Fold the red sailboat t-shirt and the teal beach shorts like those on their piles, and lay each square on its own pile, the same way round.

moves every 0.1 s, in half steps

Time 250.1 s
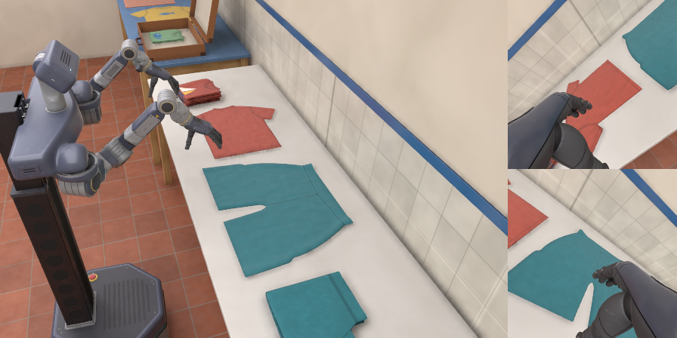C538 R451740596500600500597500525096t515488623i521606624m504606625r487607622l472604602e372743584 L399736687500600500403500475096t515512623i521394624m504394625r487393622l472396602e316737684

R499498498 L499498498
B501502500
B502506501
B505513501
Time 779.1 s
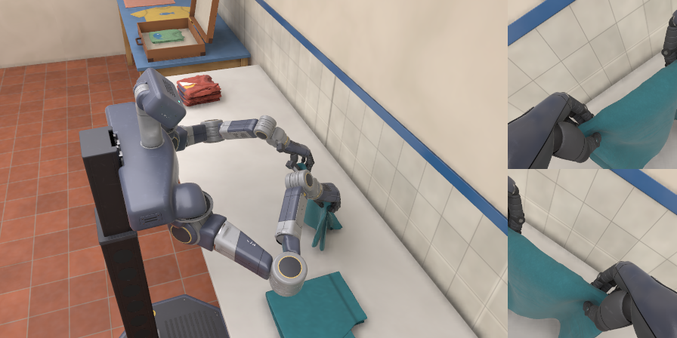C538 R561757533506598520590486541004t517542622i521562625m504561625r487556622l473558610e521729436 L546757578516598487403514479003t516458622i520439625m505439625r487440621l473442609e457744626

R526464509501500498500e512480519 L526464509
R527464508501500496500e509480512 L526464509501500498500
R527464508 L526464509
R526466509 L526466509501500498500
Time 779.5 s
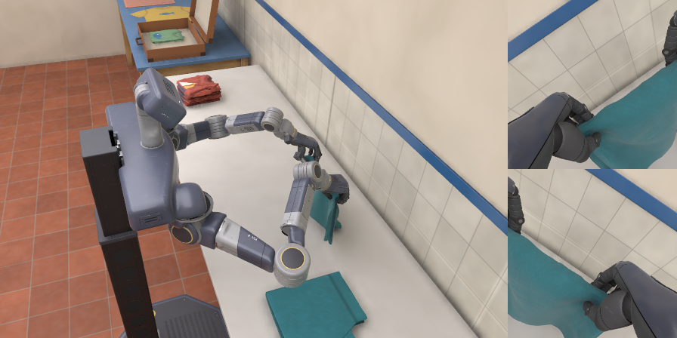C538 R567749535507598520590485541004t517542622i521562625m504561625r487556622l473558610e523724439 L552749580517598488403514479003t516458622i520439625m505439625r487440621l473442609e462738625

R526468509501500498500 L526468509m500506497
R526470509 L526470509501500498500
R524470509 L524470509
R525472507501500498500 L524470509501500496500
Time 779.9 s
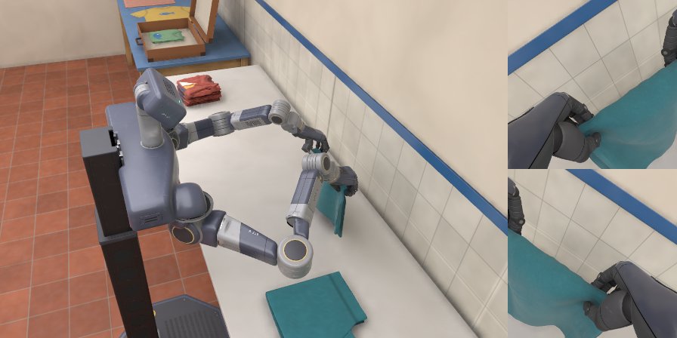C538 R573744537507598521590485541004t517542622i521562625m504561625r487556622l473558610e525721443 L558744582518598488403515479003t516458622i520439625m504439625r487440621l473442609e466733623

R525472507 L524472509
R523474508 L523474508e516478491
R523476508501500498500 L521476507e513478492
R521478507 L521478507e514480490
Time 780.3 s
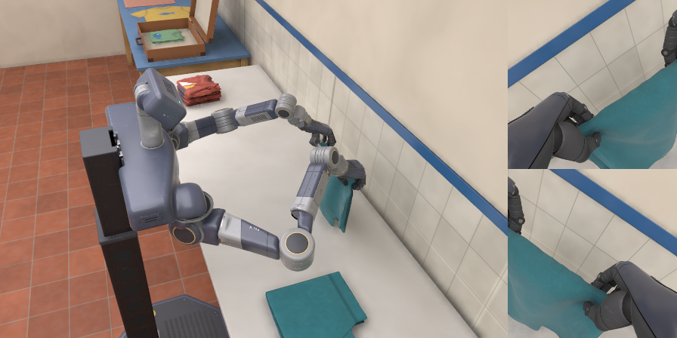C538 R579738539508597521590484541004t517542622i521562625m504561625r487556622l473558610e526718447 L565738584519598489404516479003t516458622i520439625m504439625r487440621l473442609e469729621

R519478507 L521478507501500498500e512482491
R517480506 L517480506
R515484505501500498500 L513484505
R508490503 L508488503
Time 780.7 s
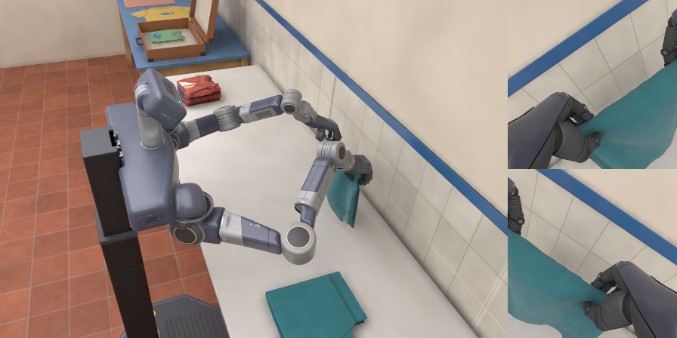C538 R584734541509597521590483541004t517542622i521562625m504561625r487556622l473558610e527716450 L569734586519597489404517479003t516458622i520439625m504439625r487440621l473442609e472725619

hold
hold
hold
hold
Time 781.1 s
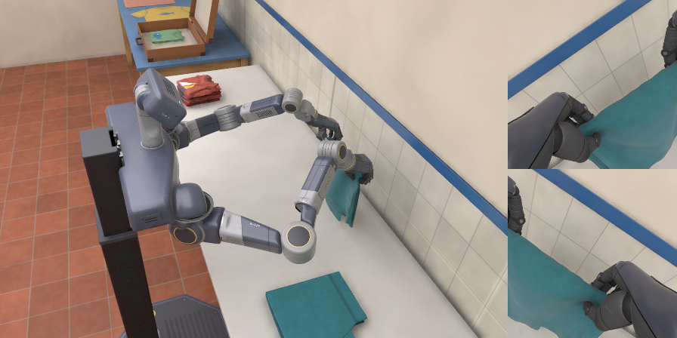C538 R584733541509597521590483541004t517542622i521562625m504561625r487556622l473558610e527716451 L570733586520597489404517479003t516458622i520439625m504439625r487440621l473442609e472725619

R498498499
hold
hold
hold
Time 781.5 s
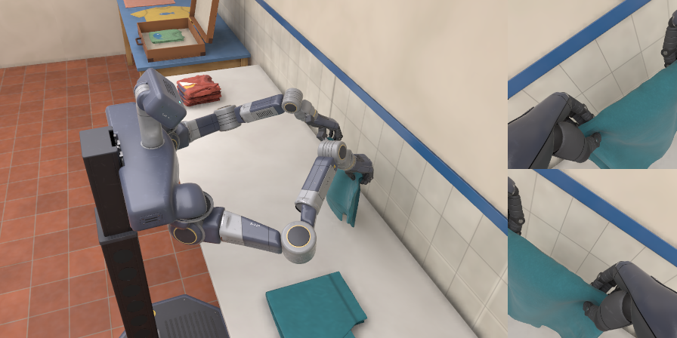C538 R584734541509597521590483541004t517542622i521562625m504561625r487556622l473558610e527716451 L570733586520597489404517479003t516458622i520439625m504439625r487440621l473442609e472725619

hold
hold
hold
hold
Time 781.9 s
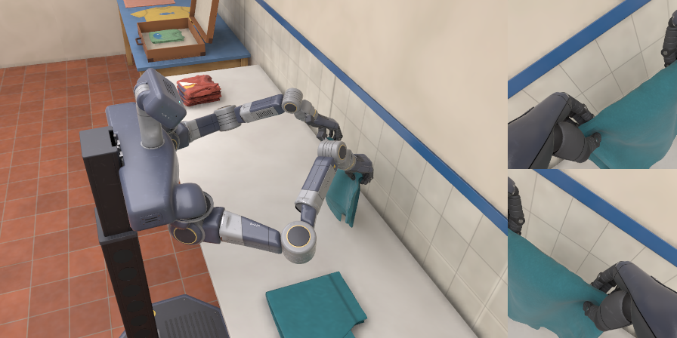C538 R584734541509597521590483541004t517542622i521562625m504561625r487556622l473558610e527716451 L570733586520597489404517479003t516458622i520439625m504439625r487440621l473442609e472725619

hold
hold
hold
hold
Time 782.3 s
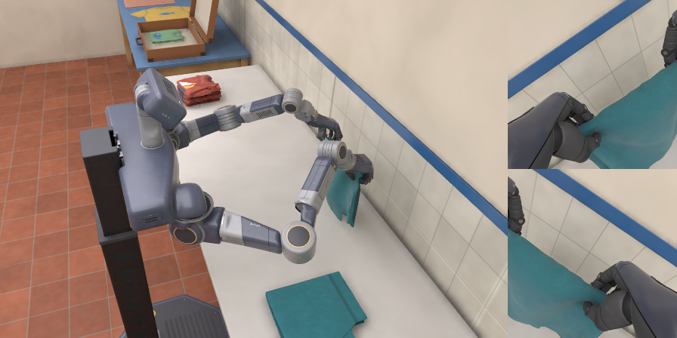C538 R584734541509597521590483541004t517542622i521562625m504561625r487556622l473558610e527716451 L570733586520597489404517479003t516458622i520439625m504439625r487440621l473442609e472725619

hold
hold
hold
hold
